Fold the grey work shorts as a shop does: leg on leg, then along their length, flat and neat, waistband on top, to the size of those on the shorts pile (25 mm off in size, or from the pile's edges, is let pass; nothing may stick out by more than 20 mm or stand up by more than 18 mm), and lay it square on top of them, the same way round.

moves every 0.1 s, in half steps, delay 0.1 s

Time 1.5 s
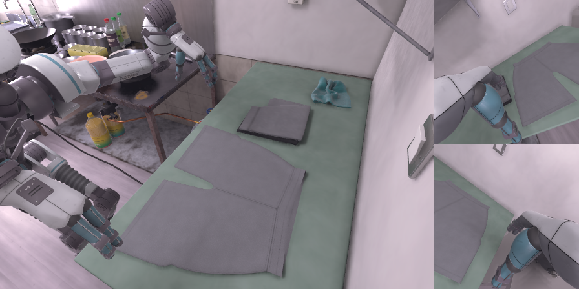C542 R430615313500600500592500461119t521486652i530630654m506630655e327604249 L475610463500600500408500539119t521514652i530370654m506370654e415628555

hold
R503502498m500499500 L496502491e499494503
R507504493500502500500 L490504478500502500500e501482502
R510506486500504500500t500502500i500499500 L484506465500504500500t500498500i500501500m500501500e510486493
R513508484500504500500t500506502i500496501m500498500 L480506456500504500500t500494502i500504501m500502500e524502479
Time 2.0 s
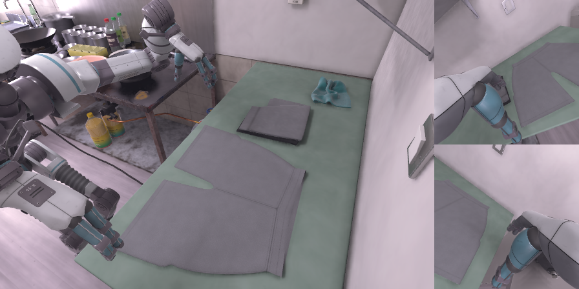C542 R430615312500600500592500460119t521486652i530630654m506630654e327604249 L473611460500600500408500540119t521514652i530370654m506370654e416626555

R516510482500504500500t500502501i500498501m500499500 L478510447500506500500t500497501i500503501m500503500e527502476
R518512480500506500500t500501501i500498501m500497500 L475510442500506500500m500503500e527492476
R519512478500506500500 L472512437498506501500e534498467
R520514476500506500500i500499500m500499500 L468512432498506501500e537500465
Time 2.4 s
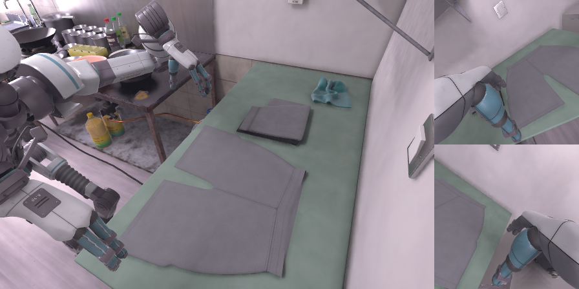C542 R434617308500600500590500457117t521490653i530627655m506628654e328605249 L469613449500600501410500543116t522510653i530373655m506373654e421625551

R522514473500508500500t500501500i500498500m500498500 L468514428500508500500t500499500e541498460
R524516471499508498500t500505501 L466514422500508500500t500494502i500503501m500502501e545496452
R524516471499508498500t500503501i500504499 L463514417498508501500t500498500i500501500m500502500e547498448
R526516470499508498500t500502500i500503498m500497500 L460514413497508499500t500498500i500503500m500504500e544488448
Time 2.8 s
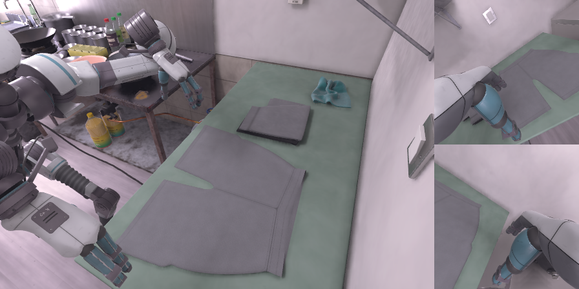C542 R438620303500600500588500453110t521492653i530620656m506625654e329606249 L462615434500600501412500548112t522507654i530375655m506374655e429625542

R526516468500508500500t500502500m500496500 L461516411500508500500t500499499i500501499m500504499e550490439
R528516466500508500500i500499499m500496500 L460516409500508500500t500498500e551488436
R530518465500510500500t500503500i500497500m500496500 L457518406498510501500t500497500i500496498m500503500e550486427
R531520467499510498500t500508501i500495501 L457516406498510501500i500496498m500503500e545474431
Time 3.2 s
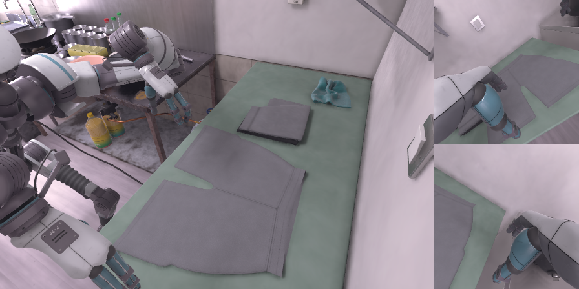C542 R445624295499600501584501447106t522495654i530622655m506621654e331608250 L453619413500600501415500553104t522505653i530382657m506379654e442622526

R529518468499508498500t500500499i500499500 L456518404498510501500t500497500i500494498m500502500e545476424
R528516466499508498500t500502500i500497500m500497500 L456516404497510499500t500488502i500499500m500505501e544488412
R528518466500510500500t500501499m500496500 L456518404497510499500t500499500i500491498m500502501e540482412
R530518465499510498500i500496500 L457516406498508501500t500498499i500495497m500503500e536474415
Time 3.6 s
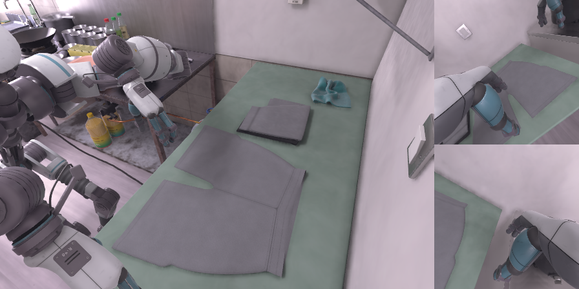C542 R451628289499600500581501441098t522499653i530618655m506617654e333610250 L444623393500600500419500559094t522497655i529381657m506383655e452618509

R529518468499508498500t500503500i500497500m500497500 L460516409500508500500i500500498m500503500e534482411
R527516469499508498500t500503500i500499500 L459516412500508500500t500499500i500507499e531498404
R526516470500508500500t500512501i500494501m500495500 L460516413498508501500t500498500i500509500m500503500e525504405
R526516470500508500500t500503500i500498500m500497500 L464514415498508501500t500490501i500503501m500503500e520494412
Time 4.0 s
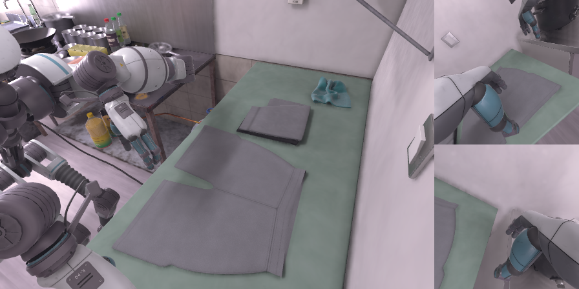C542 R456630283500600500578500437093t522502653i530615655m506615654e335611251 L437626377500600501422499563094t522499653i529383655m506386655e457615494

R524516471499508498500i500497500m500497500 L465514420497508499500t500481500i500506501m500506499e514486421
R522514473499508498500t500497499 L467512426499508498500t499499500i500501500m500502500e511490424
R520512476499506498500t499500500i500498499m500498500 L468512432500508500500t499504499i500500499m500502500e508498427
R520512479500506500500t500502500i500501500m500499500 L470512435498506501500t500508499i501500499e506504431
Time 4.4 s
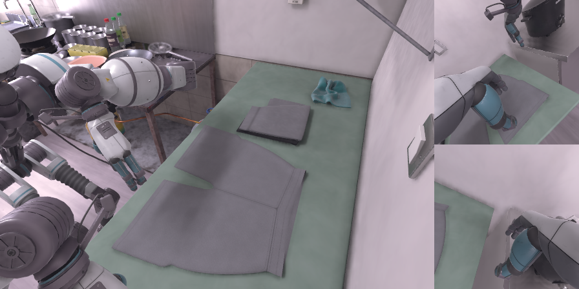C542 R461634276500600500574500432086t522505653i530611655m506611654e338612252 L429629359500600501426499568082t521491654i529387655m506390654e461613473

R518510480500506500500t500510500i500496500m500496500 L474510440497506499500i500502499m500501500e502504436
R516510482t500501500i500499500m500498500 L476510446t500499500i500504500m500501500e501504441
R513508484497504499500t500502500 L478508454500504500500t500494500m500502500e501502451
R510508486499504498500t500497500i500499500 L481506462498504501500t500499500i500503500m500501500e498500462
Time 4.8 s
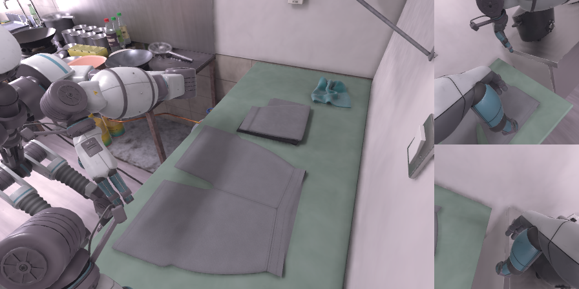C542 R465636273500600500571501430079t521509653i530609655m506609654e341612253 L424631347500600501428500570081t521492653i530390655m506391655e461614460

R509504492 L488504475e499500477
R505502497500502500500 L495504489e498504487
Rt500499500
L501500502
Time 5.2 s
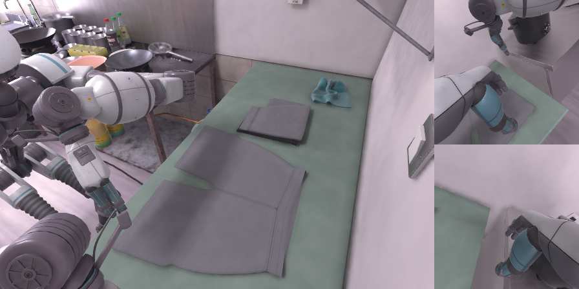C542 R466637271500600500570500429080t521508653i529608655m506609654e341613253 L422632344500600500429500571079t521492653i530392654m506391655e461614457

hold
hold
B500500501
B503497510
R500500500 B508493526
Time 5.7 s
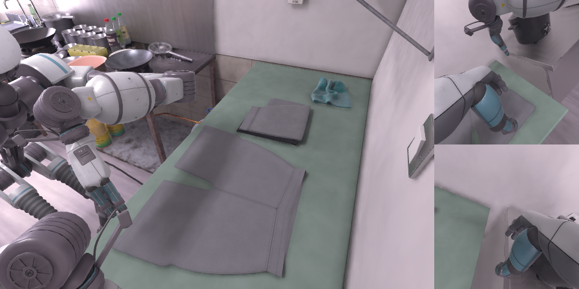C542 R466637272500600500570500429080t521508653i529608655m506609654e343613253 L422631344500600500429500571079t521492653i530392654m506391655e461614458

B514488544
B518484558
B521482567
B523481571
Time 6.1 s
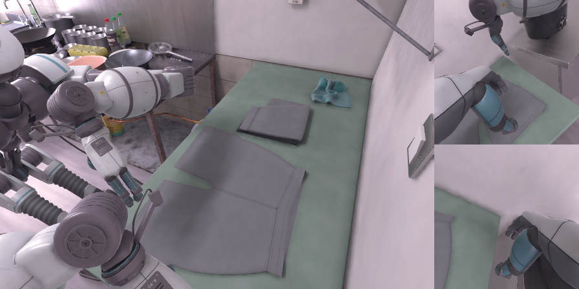C542 R484636285500600500578500437080t521508653i529608655m506609654e362613253 L433631352500600500422500563079t521492653i530392654m506391655e459614469

B522481570
B520483565
B517486555
B513490540
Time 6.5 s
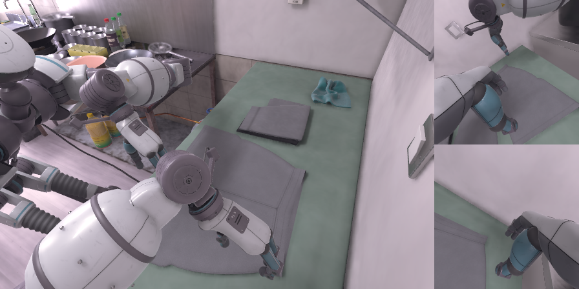C542 R517637317499600500589501455080t521508653i529608655m506609654e407613261 L452632372500600500410500544079t521492653i530392654m506391655e451614493

B507494522
hold
L496498498502500499500
hold
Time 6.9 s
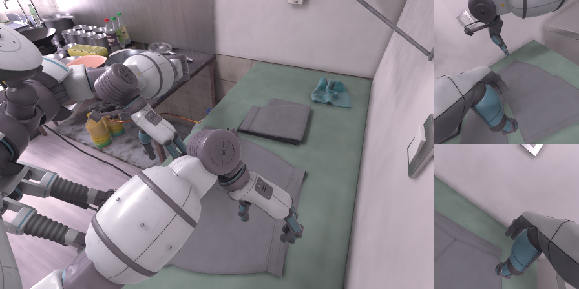C542 R524637327499600500592501460080t521508653i529608655m506609654e415613264 L456632378500600499408500539079t521492653i530392654m506391655e449614497

hold
hold
hold
hold
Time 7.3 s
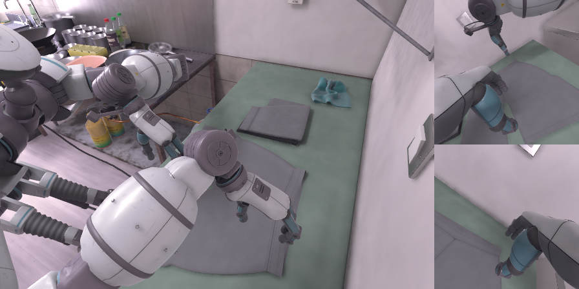C542 R523637327500600500592500460080t521508653i529608655m506609654e414613264 L456632378500600500408500539079t521492653i530392654m506391655e449614497

hold
R502504499t500501500i500501500 L493502490m500501500
R504510495t500505500i500498500m500498500 L486504480t500499500i500501500m500502500
R504516492t500501500i501500500m500499500 L480506470
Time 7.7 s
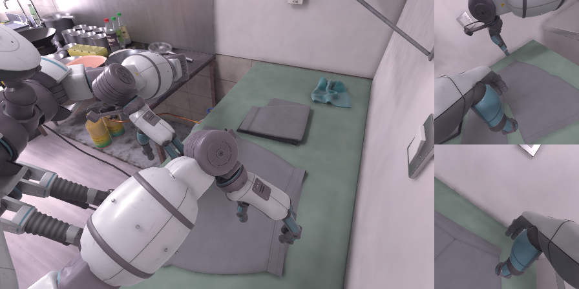C542 R523637327500600500592500460080t521508653i529608655m506609654e414613264 L455632378500600500408500539079t521492653i530392654m506392655e450614496

R504516492i500501500 L479506466t500498500i500502500e510478472
R505518494t500505500i500497500m500498500 L477508463t500496500i500502500e511476466
R505518494t500501500i500500499m500499500 L473510460t500497500m500502500e511480459
R506524491t500501500i500496500m500497500 L471514457t500497500i500502500e511478459
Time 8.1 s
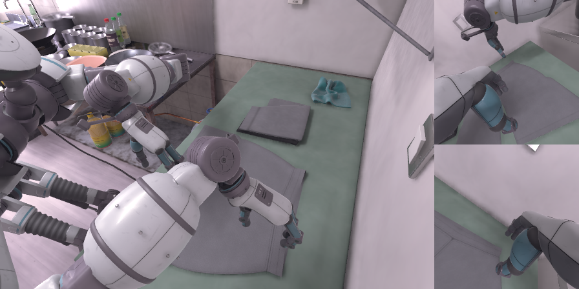C542 R525640326500600500592500460077t521510653i530608655m506607654e414614263 L451633371500600500408500539076t521490653i530394654m506393655e452611490

R508524490t500503500i500499500 L471516454t500493500i500505500m500503499e509462460
R505526489t500512499i500493500m500495499 L470520455t500499500i500502500m500502500e508472456
R506526491t500502500i500497500m500498500 L468522454t500495500i500503500m500502500e509492450
R506528491t500501500 L470526453t500501500i500501500m500502500e509506446
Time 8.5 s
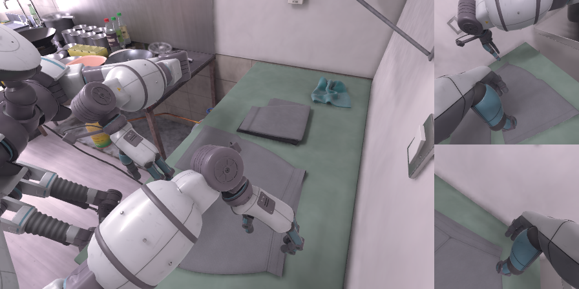C542 R526645324500600500592500460068t522515653i530604655m506604654e413616263 L445636362500600500408500539067t522485653i529397654m506396654e454606481

R506530491t500504500i500496500m500496500 L470530453t500499500i500502500e507486449
R506530491t500499500i500499500m500499500 L470532453i500501500m499500500e504454456
R504528492t500501500i500496500m500496500 L471532454t500495500i500503500m500501500e502452457
R503530493t500502500m500499500 L472534459t500499500i500501500
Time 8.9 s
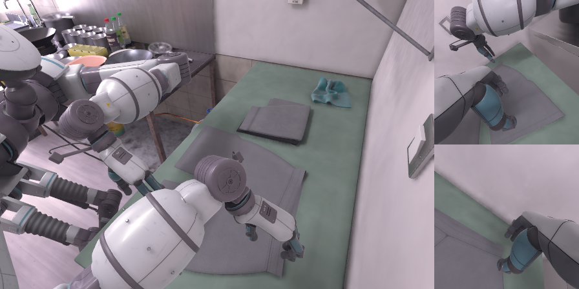C542 R527651322500600500592500460060t522520653i530600655m506601654e413618262 L439642352500600500408500539066t522485653i529399654m506398654e455602470

R502532496t500509499i500494500m500497500 L476538461t500498500i500504500m500505500
R503532498t500502500i500498500 L479540461t500499500i500501500m500501500
R503530498m500499500 L481540465t500491500i500506500m500502500
R502528499t500503500i500496500m500498500 L480538467t500498500i500502500m500502500
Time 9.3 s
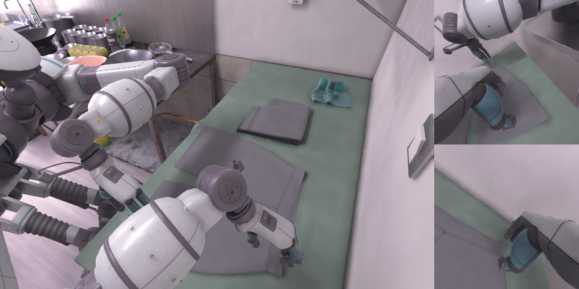C542 R528658321500600500592500460053t522523653i530596655m506598654e412621262 L434651343500600500408500539060t522482653i529402654m506400654e456603458

R500528500t500499500i500498500m500499500 L484536470t500498500i500503500m500505500e500516464
R498528501i500499500m499500500 L486536473t500499500i500502500m500501500e500514471
R500526500t500498500i500501500m500497500 L489536476t500493500i500505500m500501500
R500524500 L490536478t500501500i500501500m500501500
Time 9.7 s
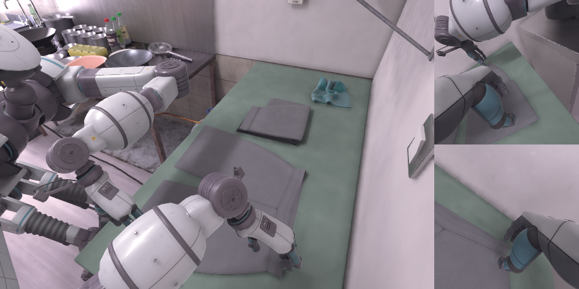C542 R528663321500600500592500460052t521523653i530594655m506597654e411623262 L431657337500600500408500539053t522478653i529405655m506404654e456605452

R500522500i500499500m500499500 L492536481t500499500i500501500
R500520500 L493536486t500503500i501499500m500503500
R500518500t500504500i500497500m500499500 L495534489m500501500
R501516502t500500501i500499500m500499500 L496530491m500502500
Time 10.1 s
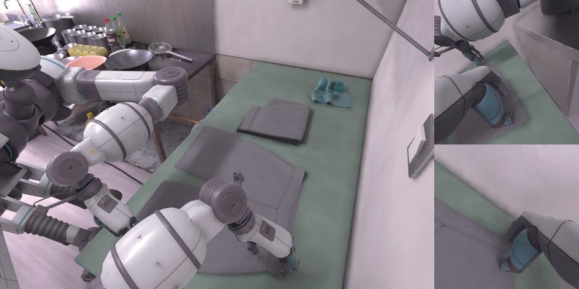C542 R528667321500600500592500460052t521522653i530594655m506595654e411624262 L429665333500600500408500539050t521477653i529407655m506405654e456610448

R501512502t500502500i500499500 L497524492e500508493
R500506500t500498500i500501500m500499500 L497514495
hold
hold
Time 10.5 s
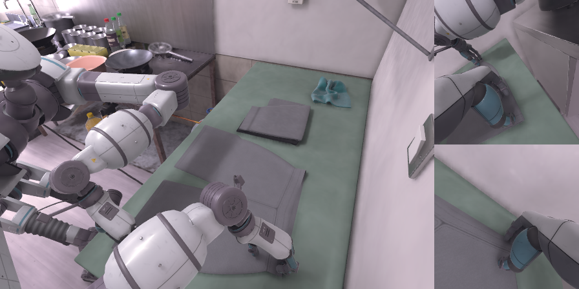C542 R528670321500600500592500460049t521524653i530592655m506594654e411626262 L429670332500600500408500539050t522477653i530407655m506406654e455612446

hold
R500504500 L500504500
R500508500 L502508499
R500510500 L502510499
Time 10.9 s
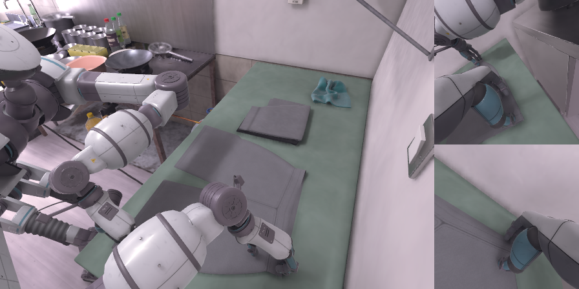C542 R528670321500600500592500460051t521522653i530593655m506594654e411626262 L428670332500600500408500539050t521477653i530407655m506407654e455613446

R500508500 L500508500
hold
R500502500
hold
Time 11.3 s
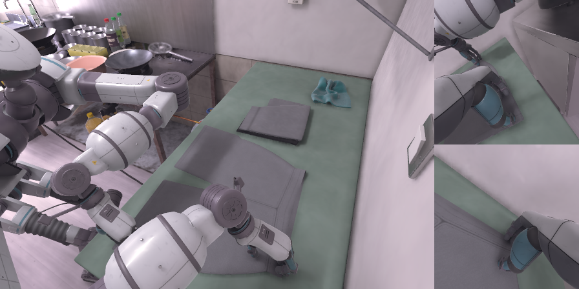C542 R528672321500600500592500460051t521522653i530593655m506594654e410626262 L429672332500600500408500539050t522477653i530407655m506407654e455614446

hold
R500504500 L500504500
R500506500 L500506500
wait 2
R500504500 L500504500499500498500i499500500
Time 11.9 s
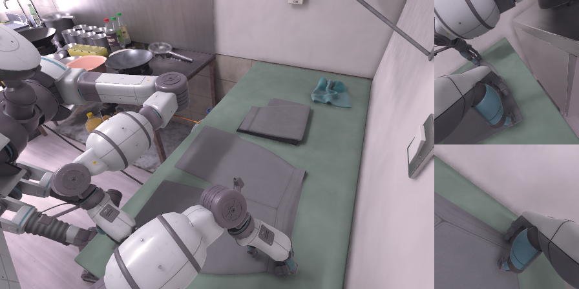C542 R528672321500600500592500460051t521522653i530593655m506594654e410627262 L429672332500600500408500539050t522477653i530407654m506406654e455614446

R500504500499500498500t500502500i500498500m500499500 L500506500498500497500t500499500i499501500m500501500
R498504501t500504500i500497500 Lt500496500i500502500
R497504502t501513498i500491498m500496499 L504506499t501486498i500509499m500504499
R497504502t502525495i500484497m500492499 L506506498t502474495i500516497m500508498
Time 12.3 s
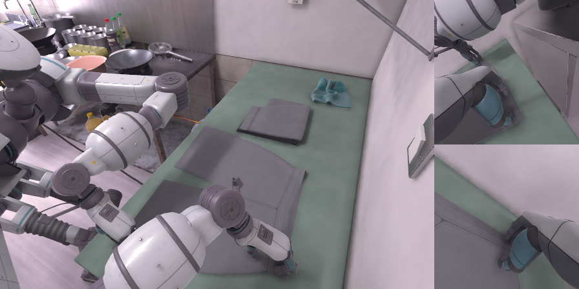C542 R528672321501600499592499460048t521524653i530592655m506593654e410627261 L428672332502600499408502539049t521477653i530408654m506407654e455614446

R497504502t503534490i500478494m500488497 L508506497t503464490i500522494m500512497
R496502501t503529491i500481495m500489497 Lt503471491i500519495m500512497
R496500501t502519494i500488497m500491498 L503502498t501486495i500511497m500511498
R496500501t500504500i500497501m500495500 L503500498t500499501i500504500m500506500
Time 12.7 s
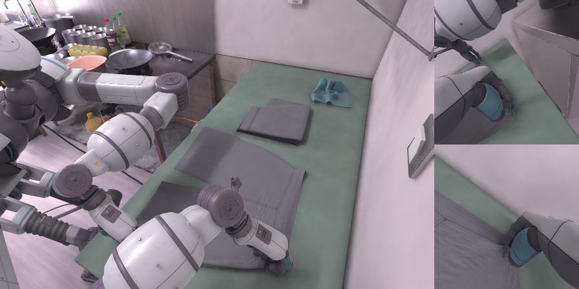C542 R527673321501600500592499460002t524554646i530571650m506581651e410627261 L430673331502600499408502539002t524446646i530427650m506419651e455614446

R497500502t499496503i500500502m500498502 L505500497t499503502i500501501
R497500502t499493504 L506500498t499506504i500500502m500500502
R497500502t499493503i500501501 Lt499507503i500499501
R494502502t499492503i500503501m500500501 L504500499t499508503i500497502m500499502
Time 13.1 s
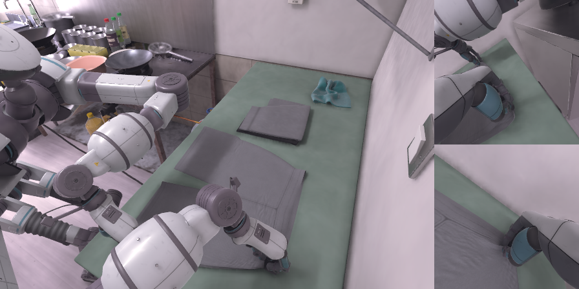C542 R526673322501600500592499460004t523550649i530571652m506578653e409627261 L431673331502600499408502539004t523450649i530428652m506423652e455614446

Rt499491503i500505502 L505502497t499509503i500495502
R497502502t499490503i500506502m500501501 L505502497t499510503i500494502m500498502
R497502502t499494502i500504502 L505502497t500506502i500496501m500499501
R496502501t500499501i500502501 L506504498t500502501i500498501
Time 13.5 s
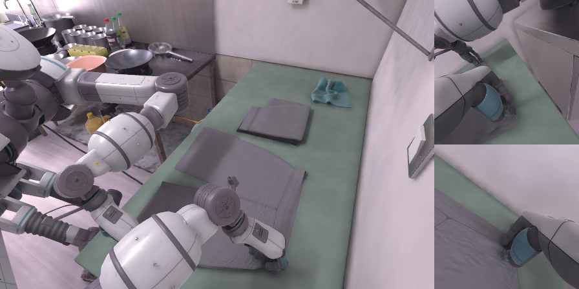C542 R525672322501600500592499460016t521541652i530576654m506579654e409627261 L431672330502600499408502539014t521458652i530424654m506422654e455614446

R496502501t501507499i500497500m500499500 L506504498t501495499i500503499m500501499
R496504501t502516496i500491497m500495499 L506504498t502486496i500509497m500504498
R497504502t503524491i500484494m500491497 L506504498t503476491i500515495m500507497
R497504502t503527488i500481492m500489496 L506504498t503472489i499517494m500509497
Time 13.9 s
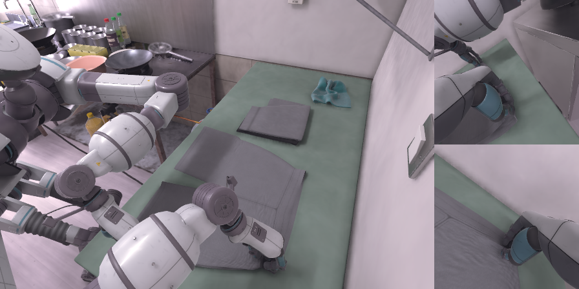C542 R524673323501600500592499460005t523549651i530572653m506577654e409627260 L432673330502600499408502539005t522452651i530429652m506424653e455614446

R495502503t502522490 L505502497t503477490i499514495
R494500502t502522490i499484494m500494498 Li499515494m500505498
R496500501t502522490i499483493 L503502498t504477490i500518494m500505499
Rt502522490i499482493m501495499 L504502499t504477489i500518493
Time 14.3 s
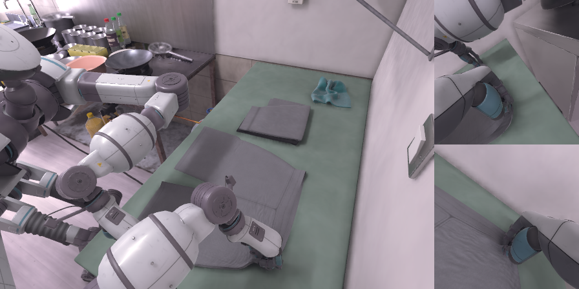C542 R523673323501600500592499460000t523554649i530571653m506570651e408627260 L433673330502600499408502539000t522447650i529429653m506430651e455615446

Rt502521491 Lt504477490
R500502500t502519492i499483494m500496499 L502502499t503478491i500517494
Rt502521491i499482493m500496498 Lt503477490i500518493m501503499
Rt502524489i498480492m500494498 Lt504475489i500520492m501505499
Rt503525488i498479491 Lt504474488i500521491
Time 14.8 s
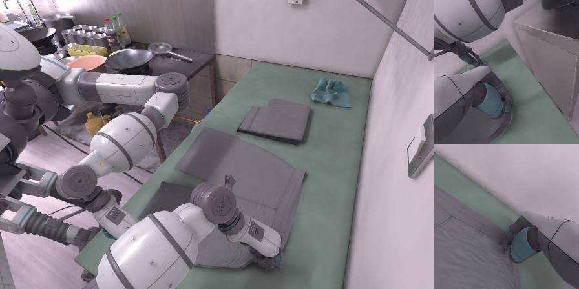C542 R523673323501600500592499460000t523554650i530571653m506569652e408627260 L433673330502600499408502539000t522448650i529429653m506432651e455615446

Lm500506498
Rt504525488m500494497 Lt503473487
Ri501478491
Li497521491
hold
Rt504526488
